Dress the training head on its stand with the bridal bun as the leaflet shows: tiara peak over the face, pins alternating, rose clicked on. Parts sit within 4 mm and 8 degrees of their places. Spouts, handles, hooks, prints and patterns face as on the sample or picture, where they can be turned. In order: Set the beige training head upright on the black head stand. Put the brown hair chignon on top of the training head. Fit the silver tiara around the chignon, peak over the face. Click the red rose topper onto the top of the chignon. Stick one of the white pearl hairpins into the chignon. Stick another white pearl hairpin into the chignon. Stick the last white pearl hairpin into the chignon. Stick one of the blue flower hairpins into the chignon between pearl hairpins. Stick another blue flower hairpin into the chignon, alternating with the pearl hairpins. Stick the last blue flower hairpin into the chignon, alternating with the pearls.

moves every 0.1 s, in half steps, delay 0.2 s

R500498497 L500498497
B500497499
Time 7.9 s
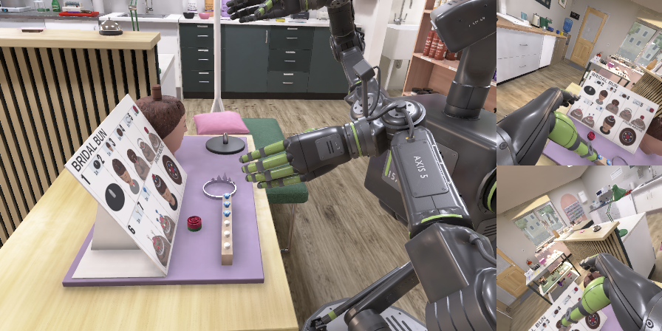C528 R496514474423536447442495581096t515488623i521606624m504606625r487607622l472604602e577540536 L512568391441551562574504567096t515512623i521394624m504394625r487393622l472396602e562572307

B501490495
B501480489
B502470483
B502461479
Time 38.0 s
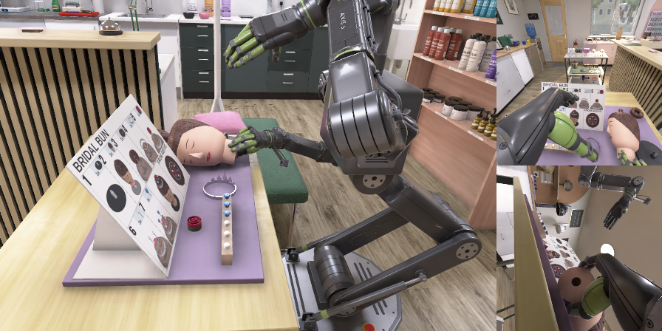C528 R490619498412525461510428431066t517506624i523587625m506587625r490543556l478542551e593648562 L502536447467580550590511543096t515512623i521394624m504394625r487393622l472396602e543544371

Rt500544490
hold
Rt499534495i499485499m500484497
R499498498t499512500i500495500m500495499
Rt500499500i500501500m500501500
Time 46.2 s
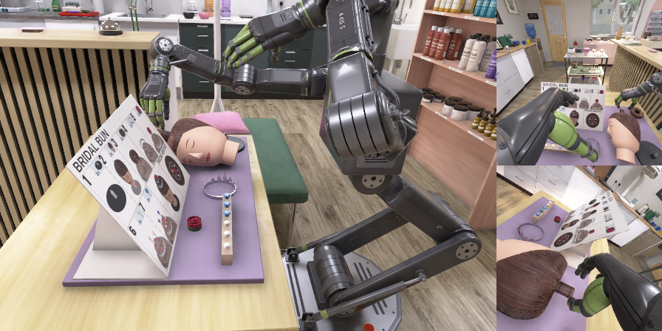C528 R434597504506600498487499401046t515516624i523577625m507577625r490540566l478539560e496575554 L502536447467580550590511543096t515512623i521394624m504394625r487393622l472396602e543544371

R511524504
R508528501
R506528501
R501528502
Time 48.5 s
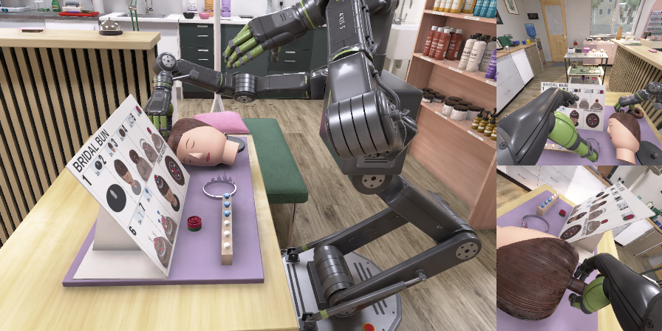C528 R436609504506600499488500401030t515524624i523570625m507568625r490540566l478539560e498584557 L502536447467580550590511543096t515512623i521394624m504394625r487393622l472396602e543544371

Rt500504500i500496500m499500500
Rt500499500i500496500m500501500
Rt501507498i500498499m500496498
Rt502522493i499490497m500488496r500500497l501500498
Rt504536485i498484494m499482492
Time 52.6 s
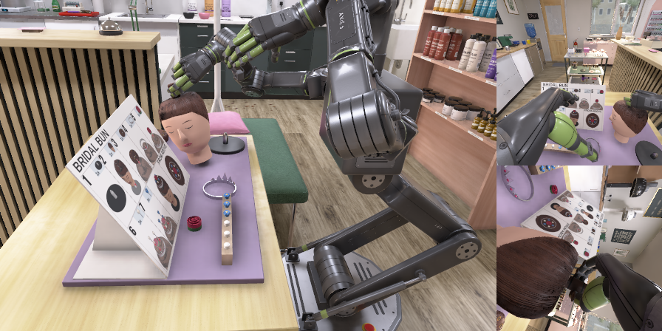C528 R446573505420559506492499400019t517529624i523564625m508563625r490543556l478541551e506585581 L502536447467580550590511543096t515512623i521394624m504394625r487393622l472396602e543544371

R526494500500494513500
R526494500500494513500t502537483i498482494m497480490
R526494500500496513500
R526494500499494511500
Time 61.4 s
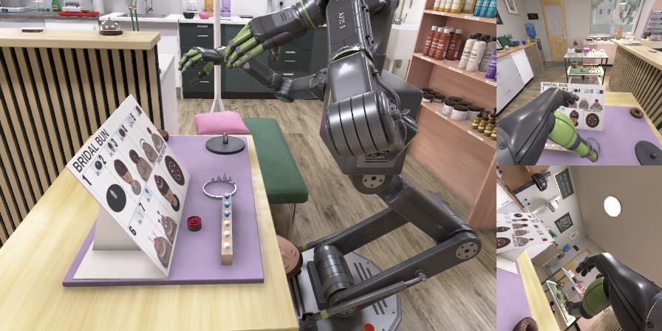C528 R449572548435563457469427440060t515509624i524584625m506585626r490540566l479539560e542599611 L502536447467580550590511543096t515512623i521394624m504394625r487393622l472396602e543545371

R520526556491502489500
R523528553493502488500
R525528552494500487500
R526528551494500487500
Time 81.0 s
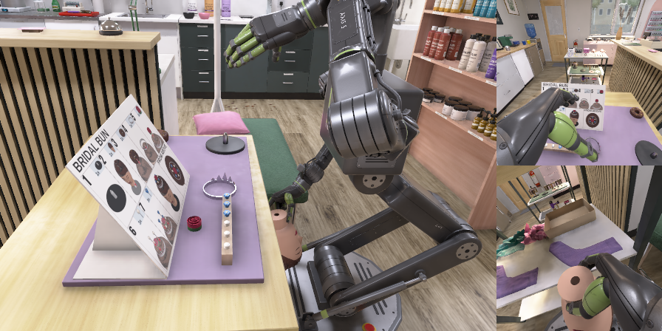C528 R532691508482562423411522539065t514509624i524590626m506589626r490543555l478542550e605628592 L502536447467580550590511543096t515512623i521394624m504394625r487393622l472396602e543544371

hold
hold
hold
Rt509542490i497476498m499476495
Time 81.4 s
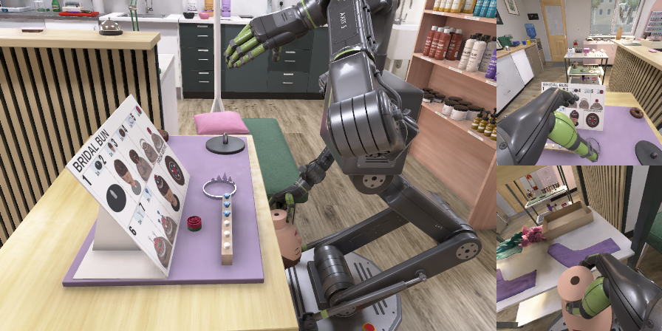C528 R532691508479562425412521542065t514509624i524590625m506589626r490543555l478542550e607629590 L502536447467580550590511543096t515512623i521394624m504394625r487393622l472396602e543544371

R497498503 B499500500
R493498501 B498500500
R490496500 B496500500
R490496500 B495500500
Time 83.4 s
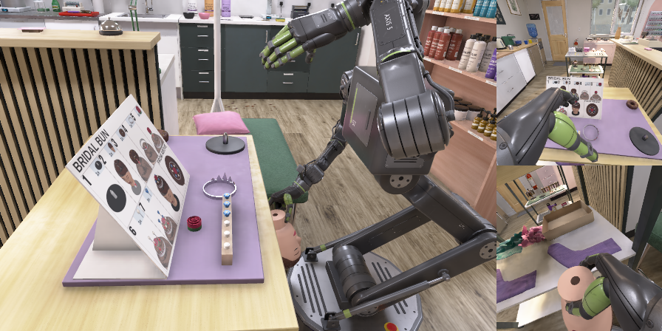C528 R531691508480562424411521541065t515509624i523590625m505589625r490543555l478542550e608636592 L522536448467580550590511543096t515512623i521394624m504394625r487393622l472396602e564544373

R467496498e469504497 B485500501
R470496498e470504498 B485500501
R470494498e472504497 B486500500
R472496500e475502497 B487500500
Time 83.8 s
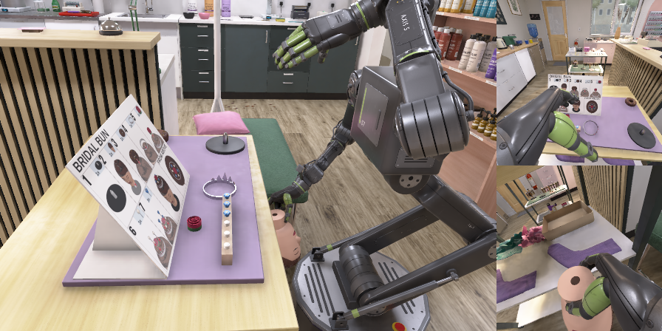C528 R531691508480562424411521541065t515509624i523590625m505589625r490543555l478542550e608637591 L529536449467580550590511543096t515512623i521394624m504394625r487393622l472396602e571544373

R474496500e477500498 B488500500
R477496501e479500499 B489500500
R480496501e482500500 B490500500
R483496501e483500498 B492500500
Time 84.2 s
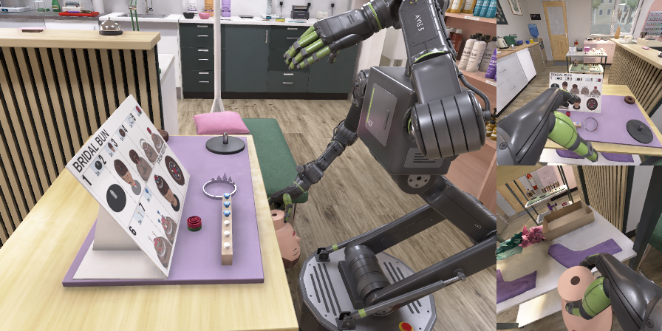C528 R530691508480562424411521541065t515509624i523590625m505589625r490543555l478542550e609638591 L535536449466580550590511543096t515512623i521394624m504394625r487393622l472396602e576544373

R484494500e484500500 B493500500
R488496502e487500500 B494500500
R493496501e490500500 B496500500
R496496501e493498501 B498500500
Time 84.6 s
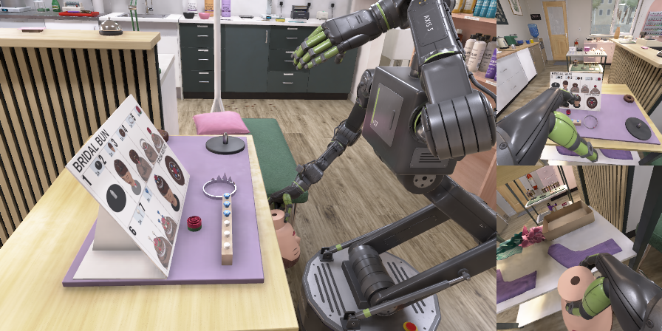C528 R530691508480562424411521541065t515509624i523590625m505589625r490543555l478542550e609638591 L539536449466580550590511543096t515512623i521394624m504394625r487393622l472396602e580544374

Re496498501
hold
hold
hold
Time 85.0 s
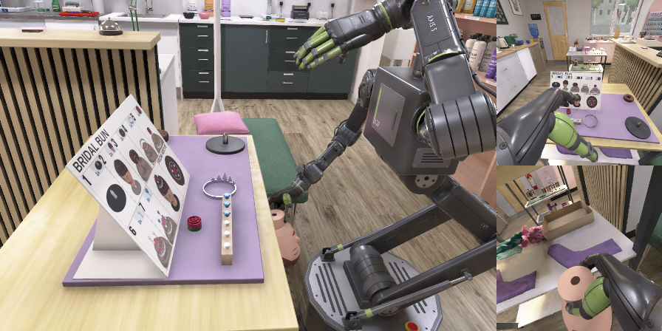C528 R530691508480562424411521541065t515509624i523590625m505589625r490543555l478542550e609638591 L540536449467580550590511543096t515512623i521394624m504394625r487393622l472396602e581544374

R503490500500498500500
R505484496500496500500
R506476492502492499500
R511470488502488499500
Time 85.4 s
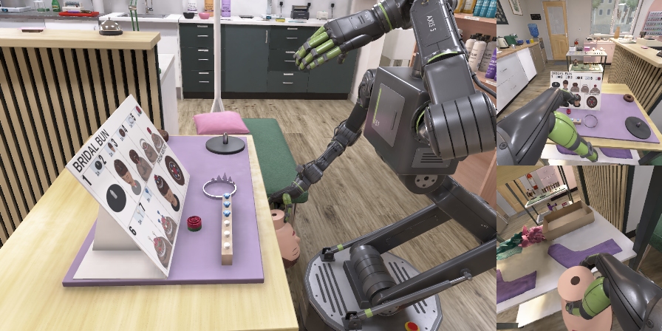C528 R530691508480562424411521541065t514509624i523590625m505589625r490543555l478542550e609638591 L540536449467580550590511543096t515512623i521394624m504394625r487393622l472396602e581544374

R515460483500484500500
R516452479500482500500
R518448475502478499500
R518446472502476499500
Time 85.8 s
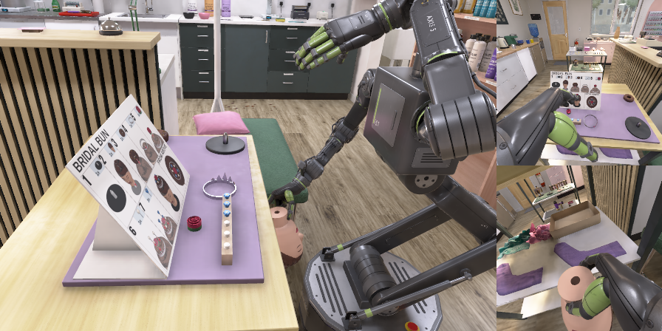C528 R533685505486563424408521533065t515509624i523590625m505589625r490543555l478542550e606636594 L540536449467580550590511543096t515512623i521394624m504394625r487393622l472396602e581544374

R517446470502476499500e454474517
R516444469500476500500e453476512
R514446470500476500500e454478510
R516446469500476500500e453478505
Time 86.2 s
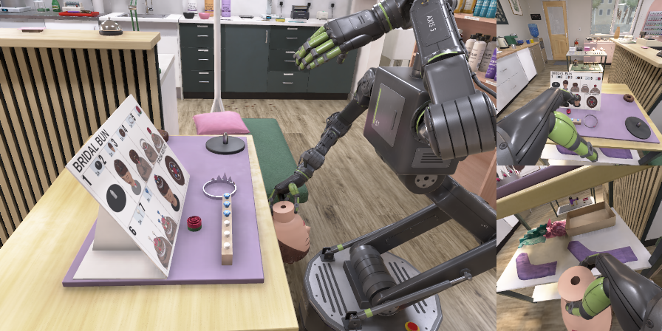C528 R537675499499564423404520518065t515509624i523590625m505589625r490543555l478542550e598631598 L540536449467580550590511543096t515512623i521394624m504394625r487393622l472396602e581544374

R515444467502476499500e452478501
R512440467500476497500e449478498
R512438467500476497500e447478495
R512436470499476498500e447474492
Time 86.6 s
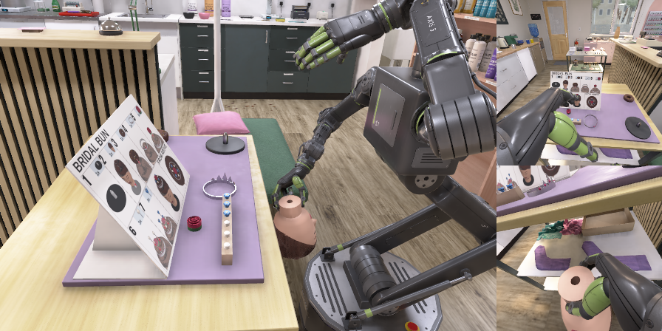C528 R541664492513565425402520500065t515509624i523590625m505589625r490543555l478542550e588627599 L540536449467580550590511543096t515512623i521394624m504394625r487393622l472396602e581544374

R510432471499478498500e447474489
R508428472500480497500e445472486
R508428475500480497500e446470485
R505424478500482497500e448468483
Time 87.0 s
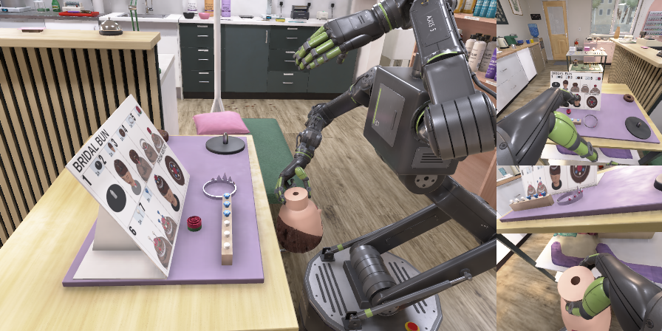C528 R544651485526565428404521483065t515509624i523590625m505589625r490543555l478542550e577622597 L540536449467580550590511543096t515512623i521394624m504394625r487393622l472396602e581544374

R502424483500484497500e452466485
R500422487500486497500e453464487
R499424493500488497500e457462486
R499424496499490496500e461460488
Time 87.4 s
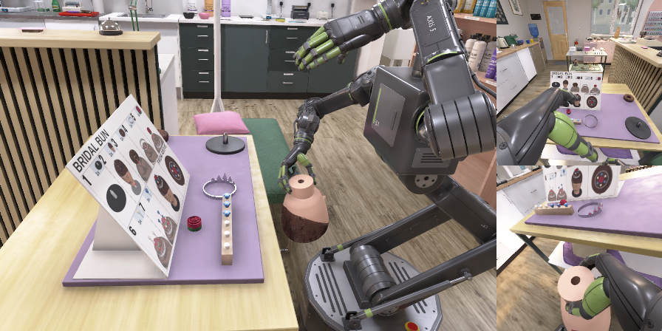C528 R546636480537565433407522471065t515509624i523590625m505589625r490543555l478542550e566616594 L540536449467580550590511543096t515512623i521394624m504394625r487393622l472396602e581544374

R496422498499492496500
R493422501500494497500
R488422504500494497500
R486422509502496496500
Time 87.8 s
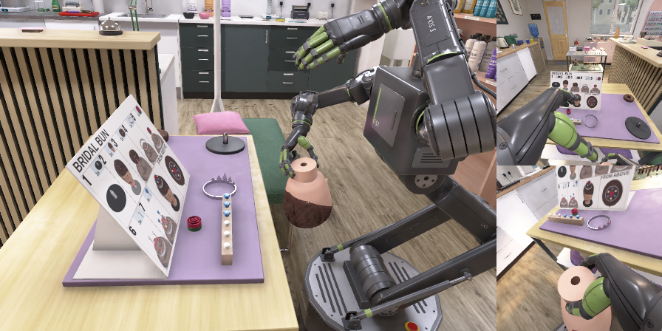C528 R546620479543564436410524463065t515509624i523590625m505589625r490543555l478542550e558608591 L540536449467580550590511543096t515512623i521394624m504394625r487393622l472396602e581544374

R486424511500498497500
R485424513500498497500
R481428515
R477428516
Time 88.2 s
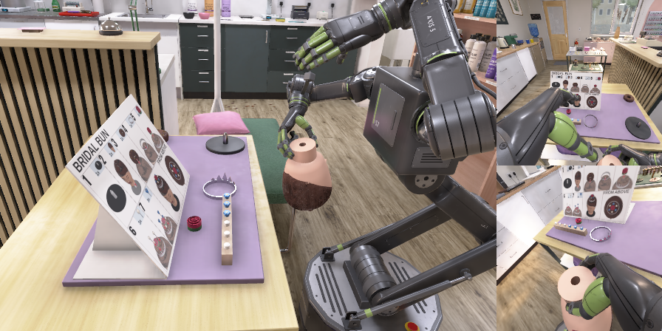C528 R543604480546564438412526461065t514509624i523590625m505589625r490543555l478542550e552599590 L540536449467580550590511543096t515512623i521394624m504394625r487393622l472396602e581544374

R475430517499502498500
R472430520
R469432522500504500500
R468434524500504500500t508542490m500477495
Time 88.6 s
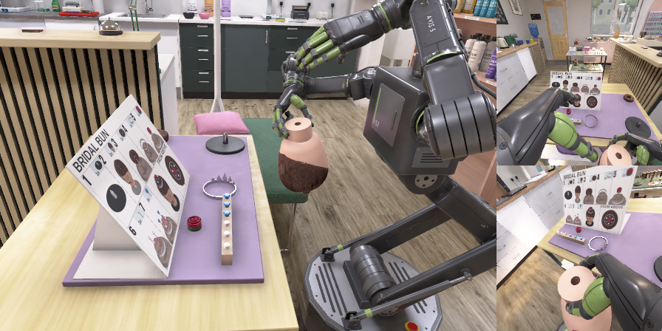C528 R538590483547563438412526460065t514509624i523590625m505589625r490543555l478542550e549591589 L540536449467580550590511543096t515512623i521394624m504394625r487393622l472396602e581544374

R466438525500504500500
R462440526500506500500
R457444527498506501500
R455446527498506501500
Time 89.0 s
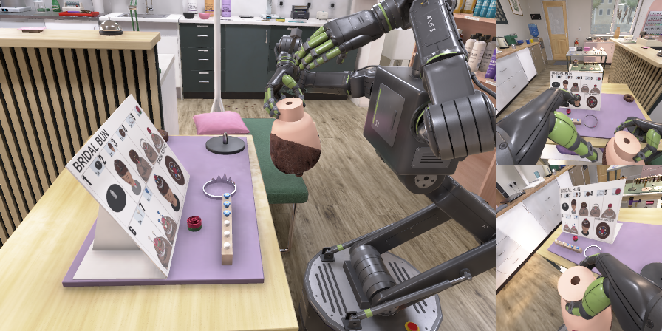C528 R530576488545563437411526463065t515509624i523590625m505588625r490543555l478542550e547584589 L540536449467580550590511543096t515512623i521394624m504394625r487393622l472396602e581544374

R452452529500508503500
R449456529498508504500
R446460529498508504500
R443462528499510506500
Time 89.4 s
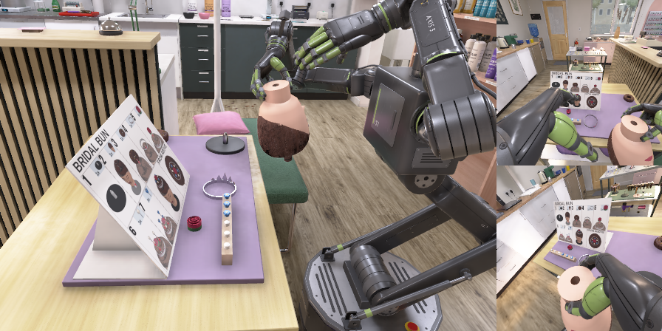C528 R520566494540563434409524467065t516509624i523590625m505588625r490543555l478542550e546578589 L540536449467580550590511543096t515512623i521394624m504394625r487393622l472396602e581544374

R442468527498510507500
R440474528498508507500
R440480528499508508500e499488498
R439482527499510508500t505542489e497488497
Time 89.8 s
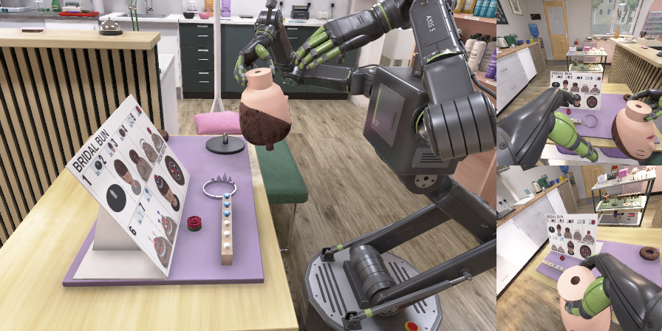C528 R507559499533564431406519473065t516509624i523590625m505588625r490543555l478542550e545575588 L540536449467580550590511543096t515512623i521394624m504394625r487393622l472396602e581544374

R438486525498510510500e496492495
R437490523498510510500
R435496525499510511500
R437500523499510511500
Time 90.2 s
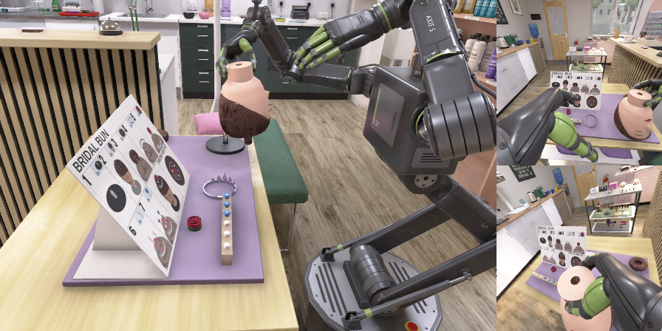C528 R492556505524565428403513479065t516509624i523590625m505588625r490543555l478542550e545573587 L540536449467580550590511543096t515512623i521394624m504394625r487393622l472396602e581544374

R437504523499508511500
R438506522499508514500
R438508522500510516500t504542490
R438510522500510516500
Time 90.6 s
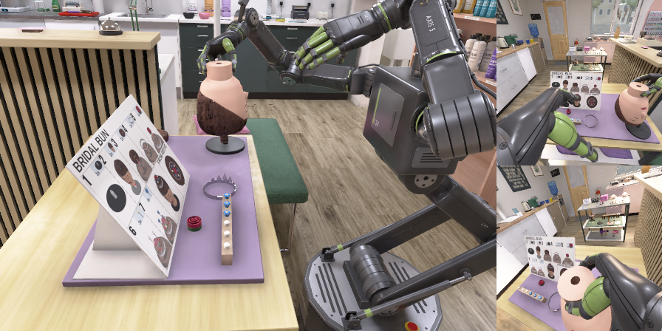C528 R477557510514566426401505485065t516509624i523590625m505588625r490543555l478542550e543573584 L540536449467580550590511543096t515512623i521394624m504394625r487393622l472396602e581544374

R440514521500508516500
R440516521500508516500
R442518521501510517500
R444520520500510518500
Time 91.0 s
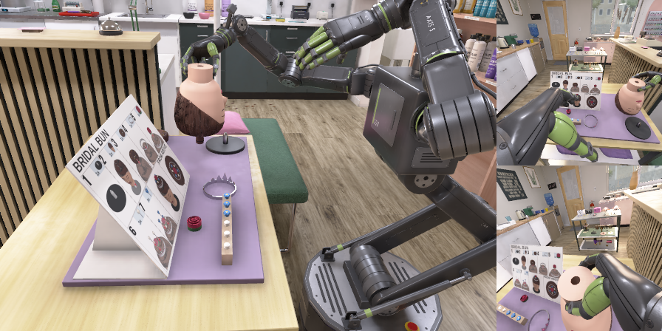C528 R463561514502567425401493491065t515509624i523590625m505588625r490543555l478542550e542574581 L540536449467580550590511543096t515512623i521394624m504394625r487393622l472396602e581544374

R448522522500508518500
R452518521501508517500
R463514518503508516500
R473510514501506514500
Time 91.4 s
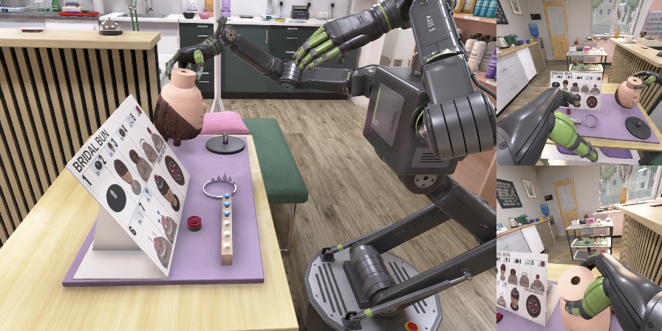C528 R449567519489566426402481497065t516509624i523590625m505588625r490543555l478542550e541577578 L540536449467580550590511543096t515512623i521394624m504394625r487393622l472396602e581544374

R485506510500504510500t502542490m502478495
R492500506501502507500
R498496501
hold
